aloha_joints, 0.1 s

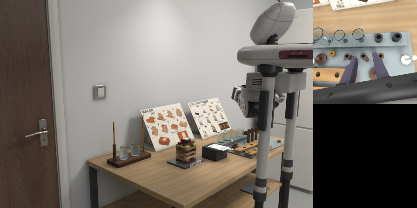R joints 45 93 100 68 116 101 61, 502 -603 952, 61 9 -79, 13 -99 -1, 34. Torso joints 680. Base. Camera -399 1339 1419, 69 -70 -17, -71 -70 -1
[0.784, 1.630, 1.750, 1.190, 2.018, 1.765, 1.066, 0.31, 0.680, 0.000, 0.000, 0.000]

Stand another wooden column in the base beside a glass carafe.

[0.924, 1.588, 1.773, 0.984, 2.036, 1.713, 1.115, 0.31, 0.680, 0.000, 0.000, 0.000]
